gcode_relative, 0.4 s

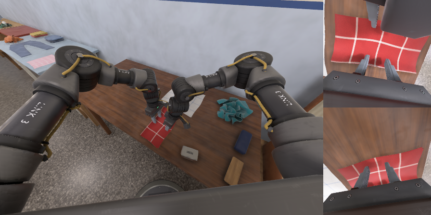R 463 -88 158, 10 13 -99, -76 65 0, 44. L 524 -19 157, -10 -12 -99, -76 65 0, 44. Base. Head -6 49. Camera 128 -8 712, 66 -7 -75, -10 -100 0

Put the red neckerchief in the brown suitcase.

T1 G91 G1 X1.8 Y-0.2 Z-17.5
T2 G91 G1 X0.2 Y-1.0 Z-17.5
